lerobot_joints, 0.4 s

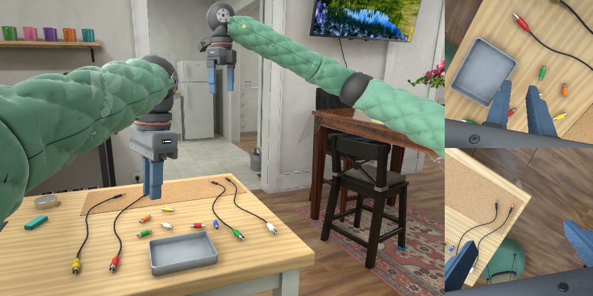R joints 111 49 -82 82 -79 115 -144, 816 -394 1147, 0 0 -100, 0 -100 0, 110. L joints 103 30 -86 101 99 -101 -43, 747 37 972, 4 8 -100, 91 -42 0, 20. Torso joints 446. Camera 386 431 1186, 45 -86 -25, -89 -46 -1
{"right_j1.pos": 111.5, "right_j2.pos": 49.3, "right_j3.pos": -81.9, "right_j4.pos": 82.1, "right_j5.pos": -78.7, "right_j6.pos": 115.4, "right_j7.pos": -143.6, "right_grip.pos": 100, "left_j1.pos": 103.1, "left_j2.pos": 30.2, "left_j3.pos": -86.0, "left_j4.pos": 101.3, "left_j5.pos": 99.2, "left_j6.pos": -101.2, "left_j7.pos": -43.0, "left_grip.pos": 18, "t1.pos": 446.3}

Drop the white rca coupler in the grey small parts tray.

{"right_j1.pos": 111.5, "right_j2.pos": 49.2, "right_j3.pos": -81.9, "right_j4.pos": 82.1, "right_j5.pos": -78.7, "right_j6.pos": 115.5, "right_j7.pos": -143.6, "right_grip.pos": 100, "left_j1.pos": 101.7, "left_j2.pos": 28.9, "left_j3.pos": -85.6, "left_j4.pos": 101.7, "left_j5.pos": 96.4, "left_j6.pos": -100.0, "left_j7.pos": -59.5, "left_grip.pos": 18, "t1.pos": 446.1}
